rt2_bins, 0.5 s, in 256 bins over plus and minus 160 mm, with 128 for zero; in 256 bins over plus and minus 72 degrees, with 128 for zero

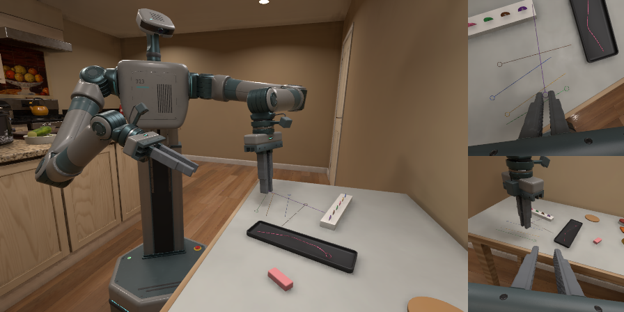R 635 110 128, 36 83 -44, 92 -39 0, 30. L 641 333 57, 10 6 -99, 53 -85 0, 11. Camera 1265 58 304, -94 26 -22, 26 97 2

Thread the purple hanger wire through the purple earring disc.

0 128 128 128 128 128 128 195 129 128 125 128 128 133 235
